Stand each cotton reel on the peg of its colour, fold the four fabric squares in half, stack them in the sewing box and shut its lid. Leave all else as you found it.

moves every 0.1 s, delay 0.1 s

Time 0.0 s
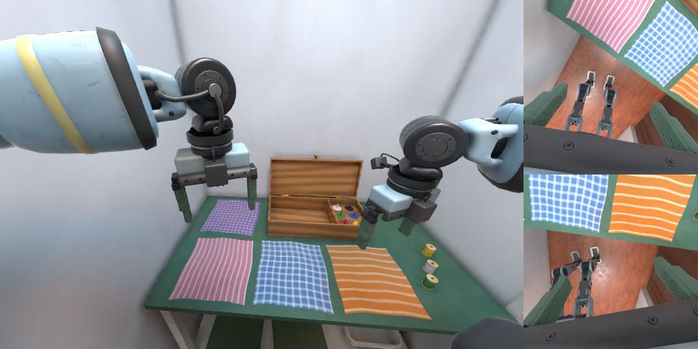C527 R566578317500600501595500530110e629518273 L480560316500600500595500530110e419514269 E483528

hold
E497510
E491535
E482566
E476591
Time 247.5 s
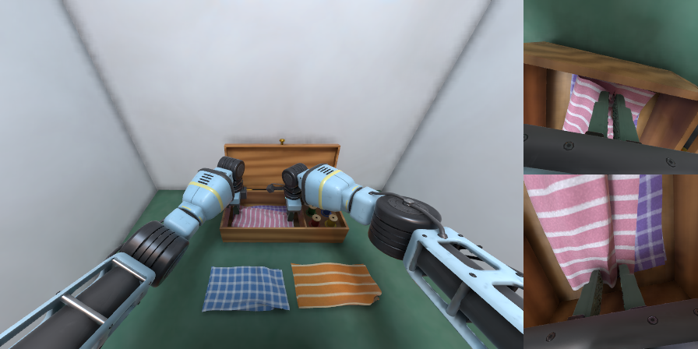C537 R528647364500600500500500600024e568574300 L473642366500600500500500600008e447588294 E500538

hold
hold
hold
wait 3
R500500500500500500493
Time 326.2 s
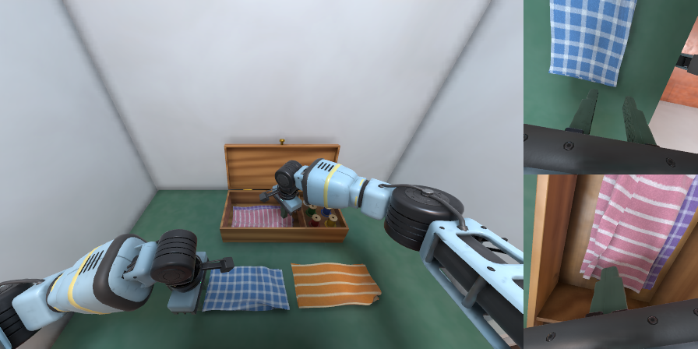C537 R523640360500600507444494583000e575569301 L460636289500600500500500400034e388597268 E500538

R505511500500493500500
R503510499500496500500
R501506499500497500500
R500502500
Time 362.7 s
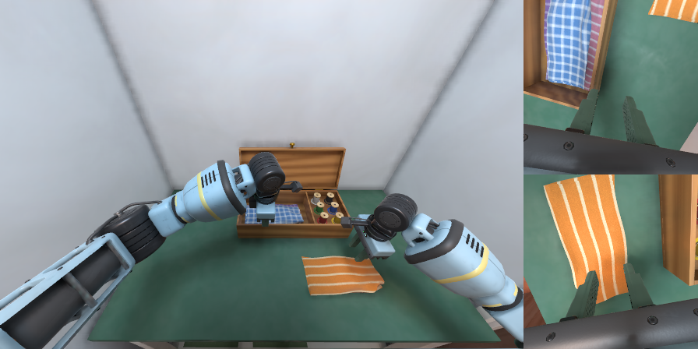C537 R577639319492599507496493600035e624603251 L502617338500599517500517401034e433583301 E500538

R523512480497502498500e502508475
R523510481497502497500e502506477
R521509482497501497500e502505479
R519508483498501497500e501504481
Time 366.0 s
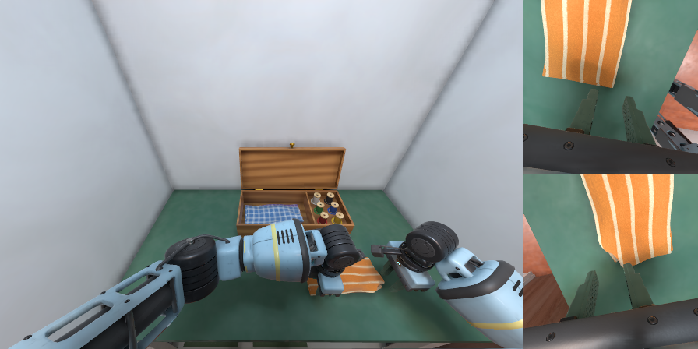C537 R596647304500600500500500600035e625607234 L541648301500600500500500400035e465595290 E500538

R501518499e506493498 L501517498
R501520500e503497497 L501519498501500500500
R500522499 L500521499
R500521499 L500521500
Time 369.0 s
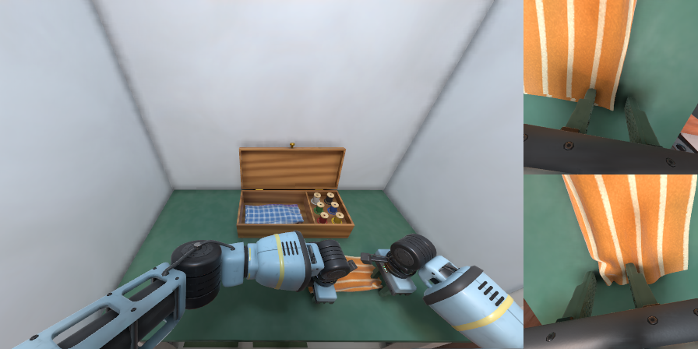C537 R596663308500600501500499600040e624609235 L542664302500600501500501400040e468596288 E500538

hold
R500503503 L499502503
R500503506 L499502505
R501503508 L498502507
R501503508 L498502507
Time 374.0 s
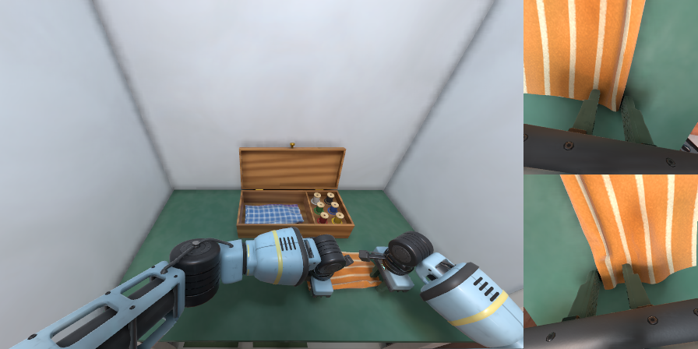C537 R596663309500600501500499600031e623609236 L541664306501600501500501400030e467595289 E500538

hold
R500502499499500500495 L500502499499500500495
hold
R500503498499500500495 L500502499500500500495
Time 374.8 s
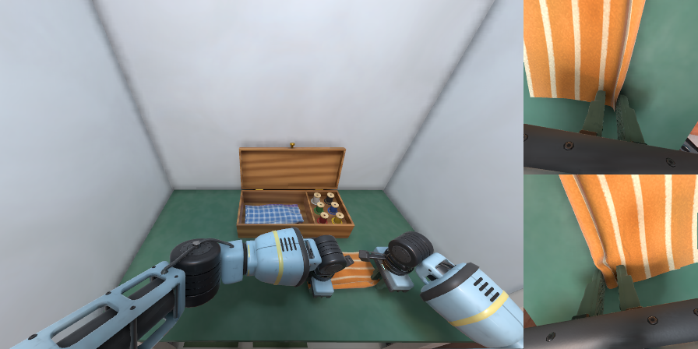C537 R596663309500600501501499600017e623609236 L541664306500600501500501400016e467595289 E500538

hold
R501503499499500500496 L500502501500500500496
hold
L499504501500500500497
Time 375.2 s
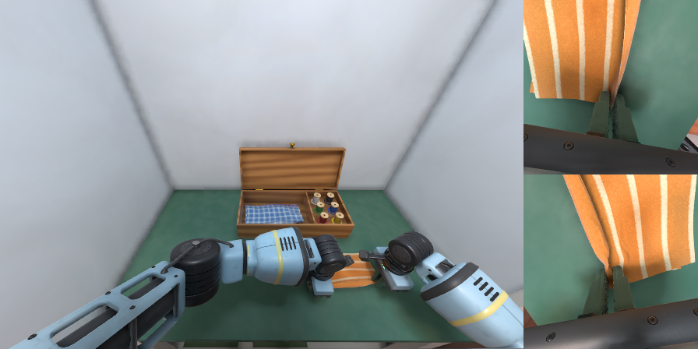C537 R596663309500600501501499600009e623609237 L541664306500600501500501400007e467595289 E500538

hold
R500503499499500500497
hold
R501503500500500500497 L500503499499499501497
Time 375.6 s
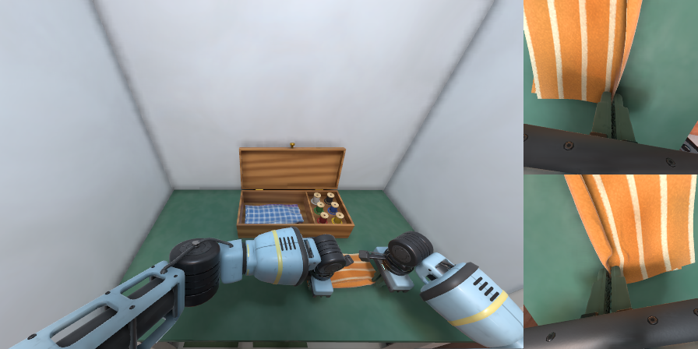C537 R596663309500600500500500600004e623609237 L541664306501600501500501400002e467595289 E500538

hold
hold
hold
R501495504503500500500e499501497 L499495503503500500500
R500487507506499500500 L498487507506500500500
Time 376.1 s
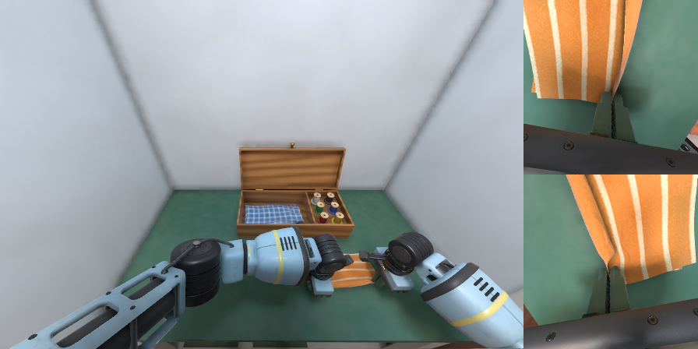C537 R596663309500600501501499600002e623609236 L540664306500600501500501400002e467595289 E500538

R497478510509499500500 L497477512509500500500
R496473511511500500500 L495472513510500500500
R494471512511500500500 L493470514511500500500
R492470513511500500500 L491471515511500500500
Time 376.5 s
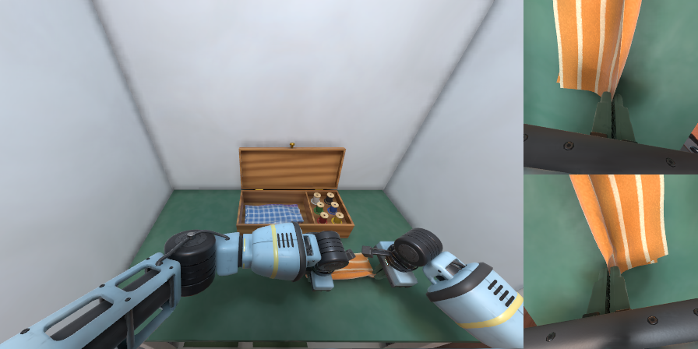C537 R595655313500599513500487599002e625607235 L539655310500599513500513401002e464591293 E500538

R490471514511500500500 L490472515510500500500
R488472514510500500500 L488473516509500500500
R486472514509500500500 L487473516509500500500e486483512
R485473514509500500500 L485474515509500500500
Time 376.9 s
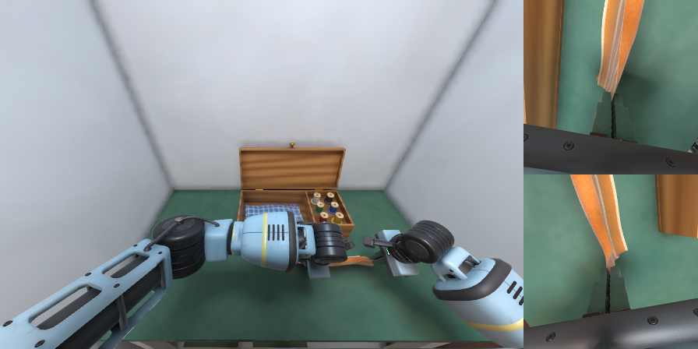C537 R589640319500595531500469595002e625606237 L534640318500595530500530405002e456583299 E500538

R484475513508500500500e492505513 L484475514508500500500
R483475512506500500500e490506516 L483475514506500500500
R481476512506500500500 L482476513505500501500
R480477513506500500500 L480478513505500501500
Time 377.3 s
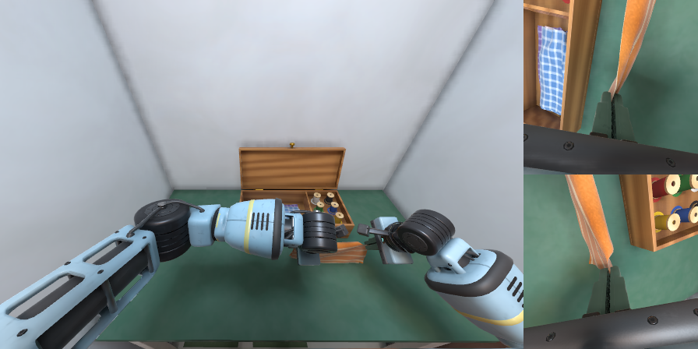C537 R583629324500591540500460591002e623608242 L527630324501592540500540408002e451578302 E500538

R479478514505500500500 L479479514506500500500
R477480514505500500500 L478479516505500500500
R477482515504500500500 L477482516503500500500
R477483515 L477484515502500500500
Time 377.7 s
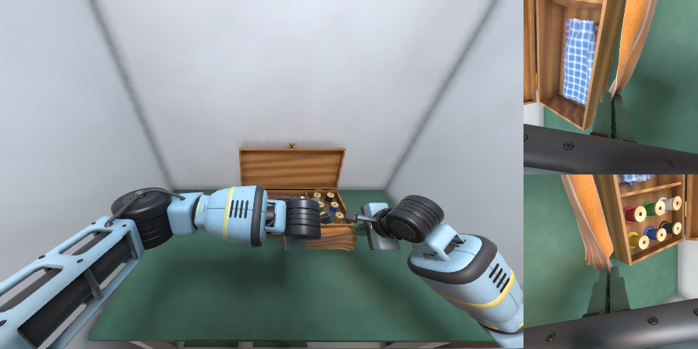C537 R572618331500587549500451587002e615609256 L517619331500588548500548412002e439571305 E500538

R476485516501500500500 L477485515502500500500
R475486516502500500500e484495529 L476485517
R476487517e488490528 L475487518501500500500
R476489519e485491527 L475489519501500500500
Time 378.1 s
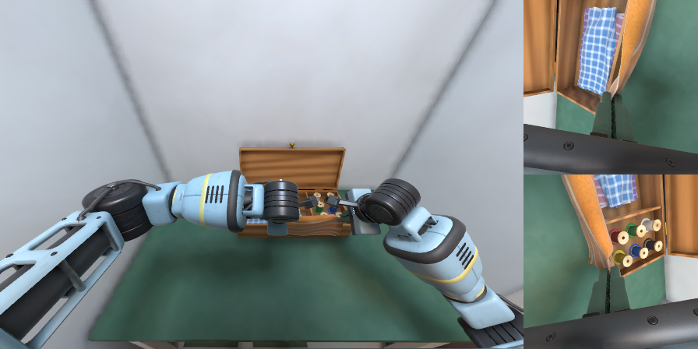C537 R563612337500586550500450586002e609608265 L508613336500587550500550413002e431568305 E500538

R477492521501500501500 L477492521
R477496523 L478497523
R479498524 L479497524
R480498526 L480497525
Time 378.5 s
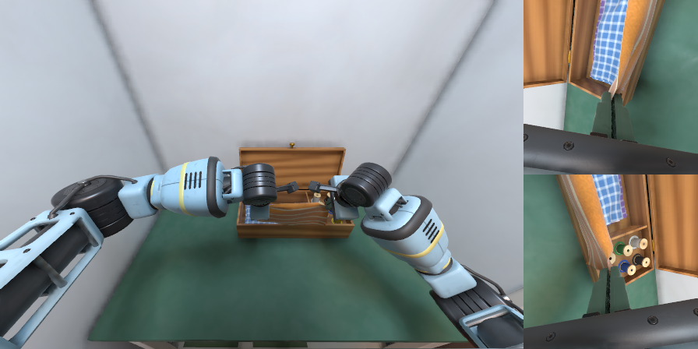C537 R551608348500586551500449586002e599604279 L496609347500586550500550414002e420565304 E500538

R482498527500500500500 L482499527
R484499528499500500500 L484500529
R487501529 L487500530499500500500e499494501
R490503530499499500500 L490502530498500500500
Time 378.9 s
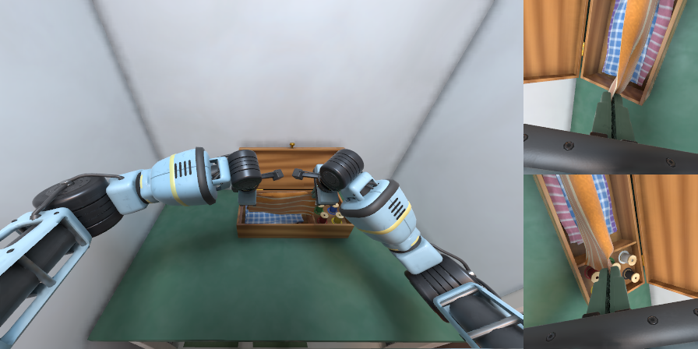C537 R544608358500587550500450587002e592601285 L489609358500586550500550414002e417565304 E500538

R493505530498500500500 L493505530498500500500
R495507529498500500500 L495508529498500500500
R496507522 L497507523
R498505514500500500500 L498505514
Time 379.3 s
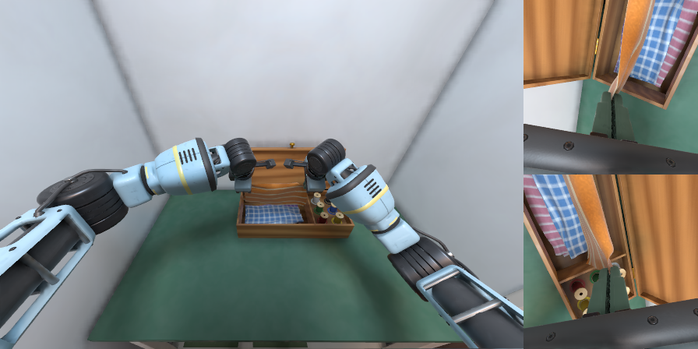C537 R541610371500588547500453588002e584596292 L485610371500588547500547412002e420564304 E500538

R500503506 L500502506500500500500
hold
hold
hold
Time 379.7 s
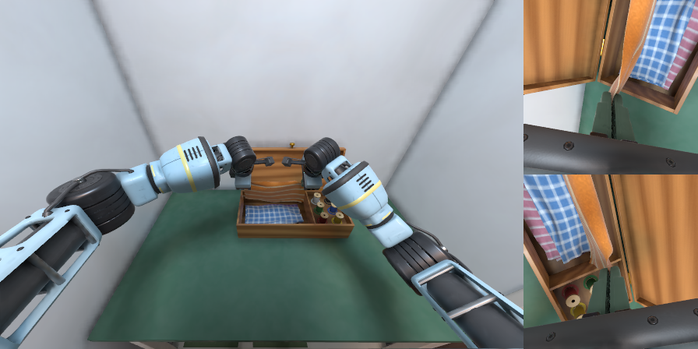C537 R540611375500588547500453588002e583595293 L484612375500589547500547411002e422564305 E500538

hold
hold
hold
hold
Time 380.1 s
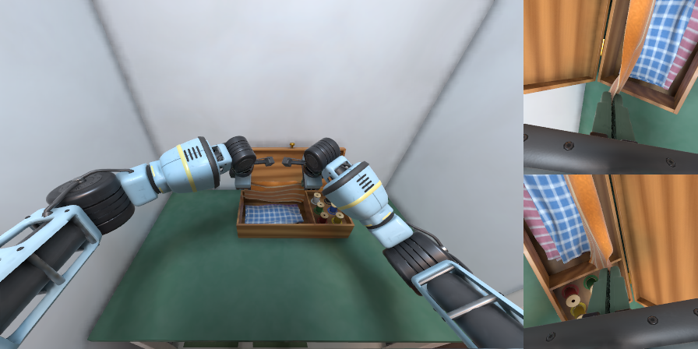C537 R540611375500588547500453588002e583595293 L484612375500589547500547411002e422564305 E500538

hold
hold
hold
hold
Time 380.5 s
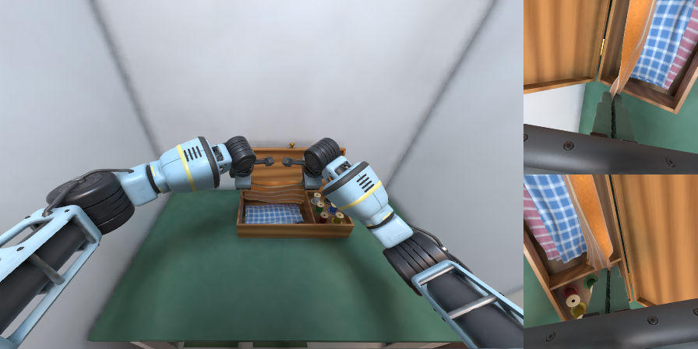C537 R540611375500588547500453588002e583595293 L484612375500589547500547411002e422564305 E500538

hold
hold
hold
R500500501 L500501501
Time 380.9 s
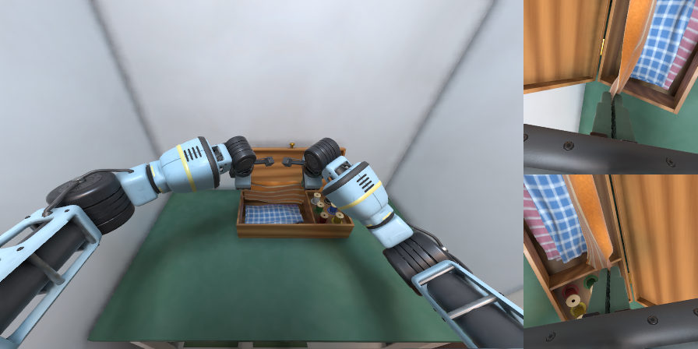C537 R540611375500588547500453588002e583595293 L484612375500589547500547411002e422564305 E500538

R500502507499500500500 L500503505
R501504513 L501506509499500500500
R501508517499500500500 L502511513
R502512519498500500500 L502514516499500500500
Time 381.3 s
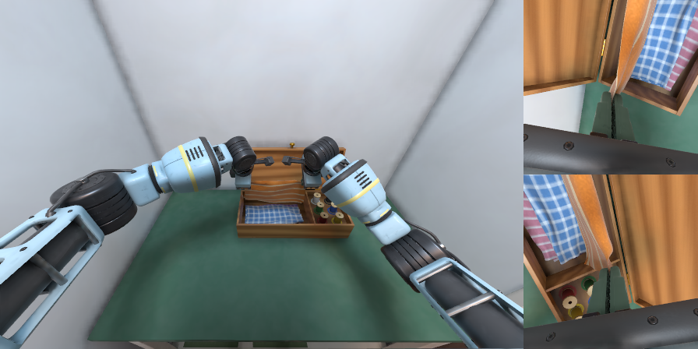C537 R540612378500589546500454589002e581594294 L484613377500589546500546411002e424565305 E500538

R502514520498500500500 L501516515498500500500
R500516518498500500500 L501517513498500500500
R500518515498500500500 L500520510498500500500
R500520512498500500500 L500520508498500500500
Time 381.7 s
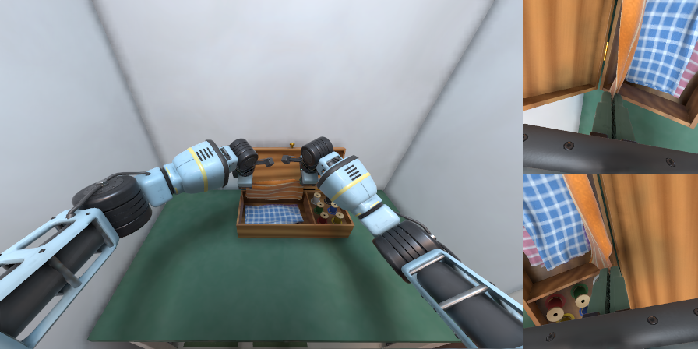C537 R541619387500590543500457590002e575590298 L485621384500590543500543410002e432568305 E500538

R500516508 L500515506
R500510505499500500500 L500510503499500500500
R500505502 L500505501
hold
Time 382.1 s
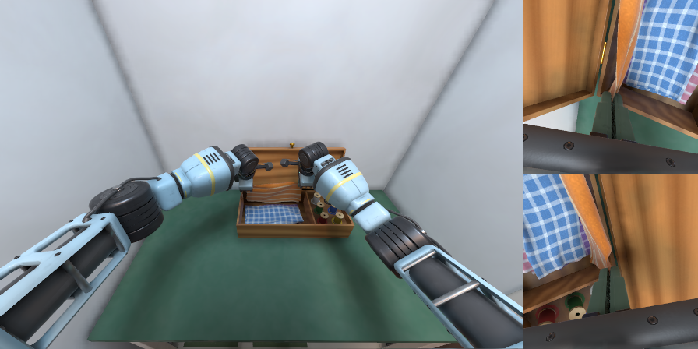C537 R541625391500591540500460591002e572589299 L485628386500591540500540409002e436570305 E500538

hold
hold
hold
hold
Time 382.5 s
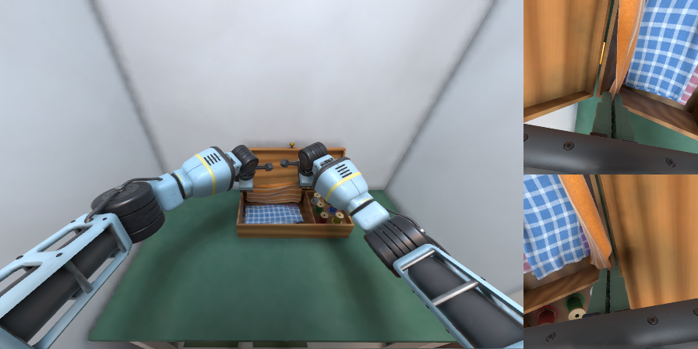C537 R541626391500591541500459591002e572589299 L485628386500591541500541409002e436570305 E500538

hold
hold
hold
R501505500 L500504500
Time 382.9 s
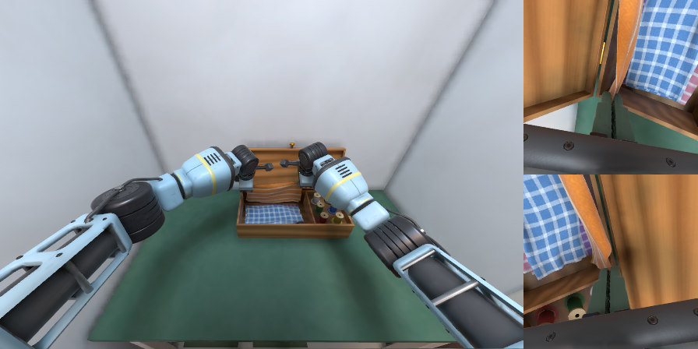C537 R541626391500591540500460591002e572589299 L485628386500591541500541409002e436570305 E500538

R501509500499500500500 L500508500499500500500
R500513500 L501512499
R499514499498501500500 L501513498498500500500
R500515493 L500513494498500500500
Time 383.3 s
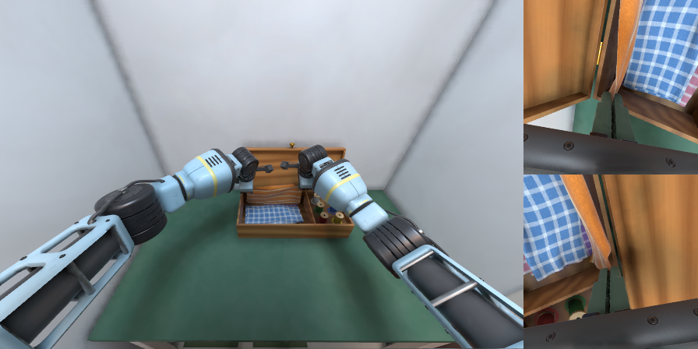C537 R541630391500592539500461592002e571590298 L485631386500592539500539408002e438572305 E500538

R500512489498500500500 L499510490498500500500
R500511487497500500500 L499509488498500500500
R500511487497500500500 L500509488497500500500e493502499
R500512487496500500500 L500510488497500500500e495502499
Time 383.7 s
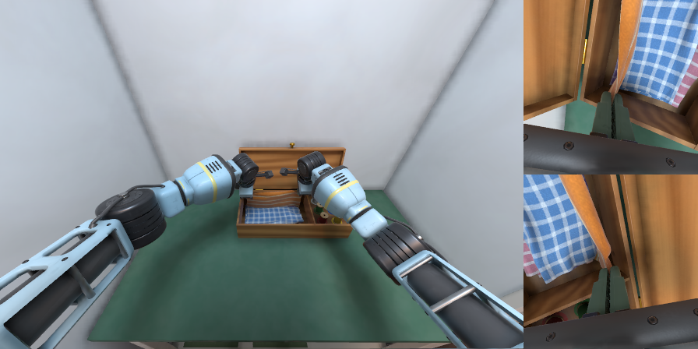C537 R541635387500593536500464593002e572593297 L485635382500593537500537407002e436574304 E500538

R500512487496500500500 L500510489497500500500e496504499
R500510488497500500500 L500511489496500500500e497505498
R500513486496500500500 L500512489496500500500e498506498
R500511487497500500500 L500510489497500500500e498505498
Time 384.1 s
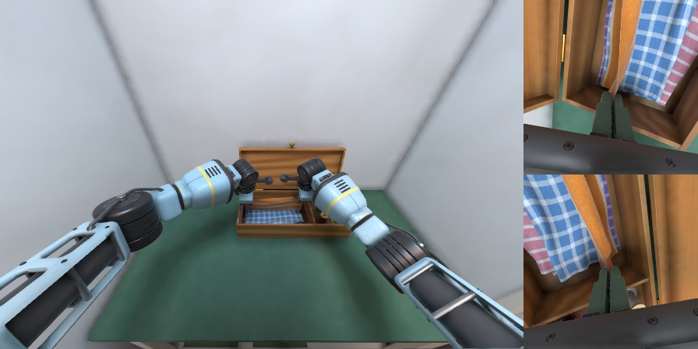C537 R541641380500595531500469595002e574598293 L485641376500595531500531405002e434576303 E500538

R500510487497500500500 L500510489497500500500e498504498
R500512486496500500500 L500512489496500500500
R500511486496500500500 L499512489496500500500
R500509487497500500500 L500510489497500500500
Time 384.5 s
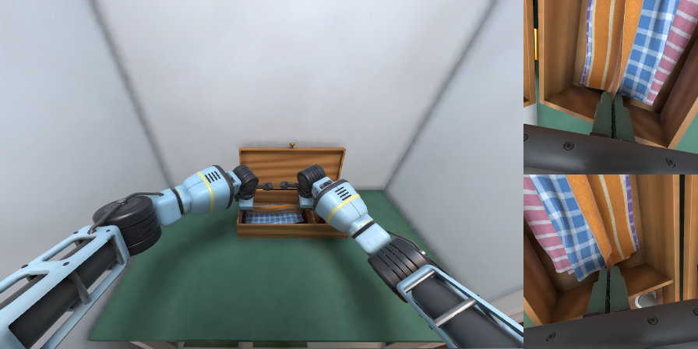C537 R541645375500596526500474596002e575600292 L485645372500596527500527404002e433578303 E500538

R500510486497500500500 L500510489497500500500
R500510485496500500500 L500510488496500500500
R500510486496500501500 L499510489496500500500
R500507490 L500508492497500500500
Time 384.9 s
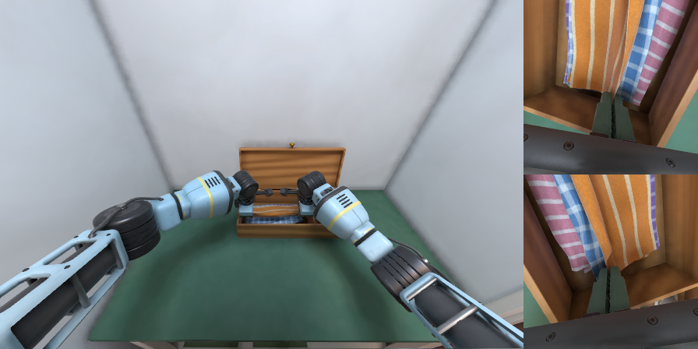C537 R541650368500598521500479598002e577604288 L485650366500598521500521402002e432581302 E500538

R500505493499500500500 L500505494
L500502497499500500500
R500501499
R500501500499500500500
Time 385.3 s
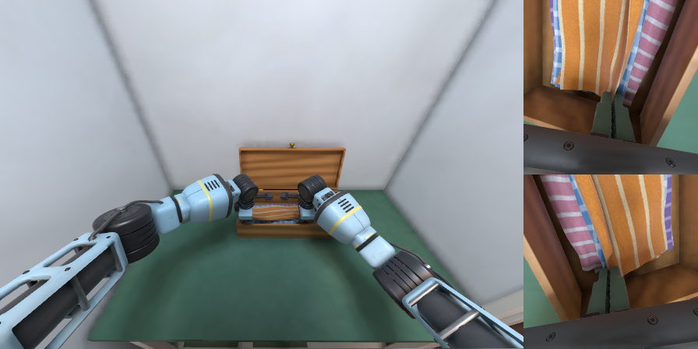C537 R541652366500598520500480598002e578605287 L485652365500598519500519402002e432582301 E500538

hold
hold
R500501498 L500502497
R500503496 L500503495
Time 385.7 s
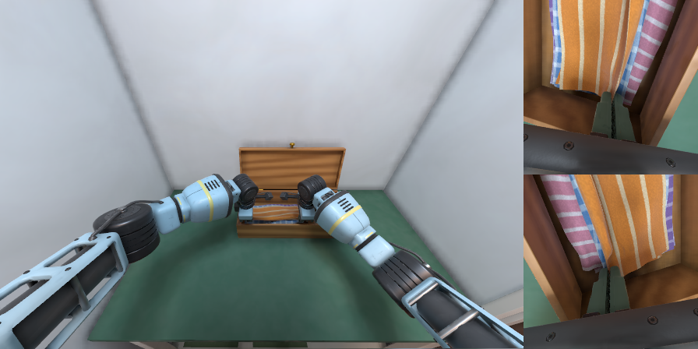C537 R541652365500598519500481598002e578605287 L485652364500598519500519402002e431582301 E500538

R500503496 L500503497
hold
hold
hold
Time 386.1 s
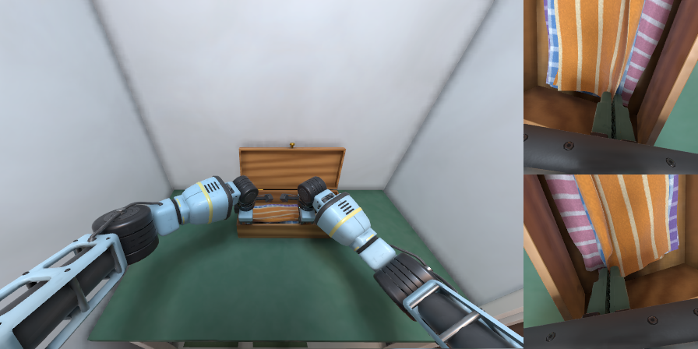C537 R541653364500598519500481598002e578606286 L485653363500598519500519402002e431583301 E500538

R500500500500500500540 L500500499500500500540
hold
L500500500
hold
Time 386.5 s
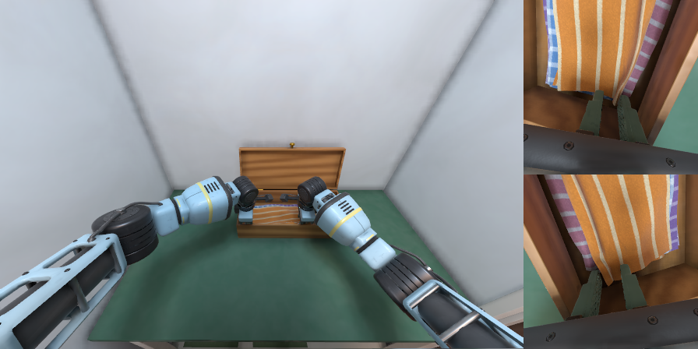C537 R541653364500598519500481598041e578606286 L485653363500598519500519402035e431583301 E500538

hold
hold
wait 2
R500494499 L500494499
R500487498 L500487498
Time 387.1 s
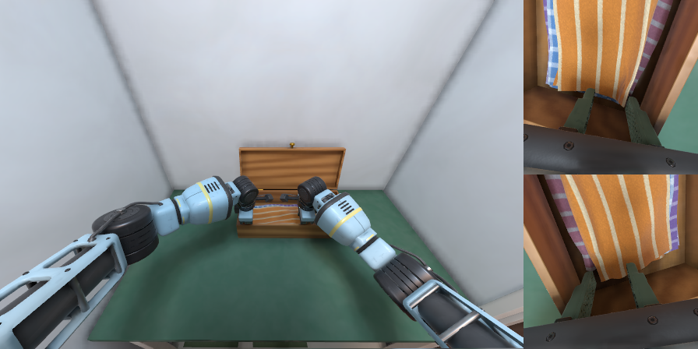C537 R541653364500598519500481598042e578606286 L485653363500598519500519402042e431583301 E500538

R500480498 L499480498
R500476498 L499477498
R500475499 L500475499
R500477500 L500476500
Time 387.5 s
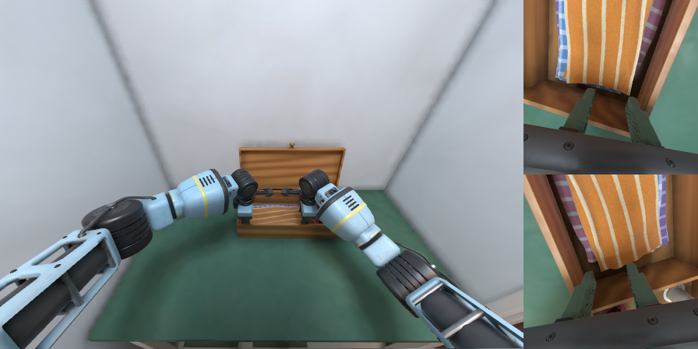C537 R541643363500598519500481598042e580605287 L485644362500598519500519402042e428579302 E500538

R500486500 L500486500
hold
hold
hold
